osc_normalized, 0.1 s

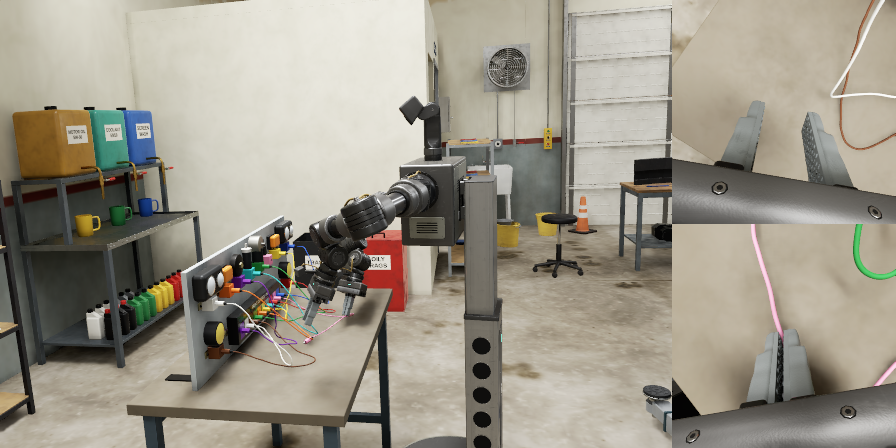R 402 -4 850, 17 43 -89, 94 -35 0, 2. L 350 506 1003, 37 22 -91, 50 -86 0, 33. Base. Camera -303 2064 1584, 33 -93 -17, -95 -32 -5

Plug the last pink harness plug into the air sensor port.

[-0.045, -0.115, -0.003, 0.000, -0.001, 0.069, 0.93, 0.000, 0.000, 0.000, 0.000, 0.000, 0.000, 0.40, 0.000, 0.000, 0.000]
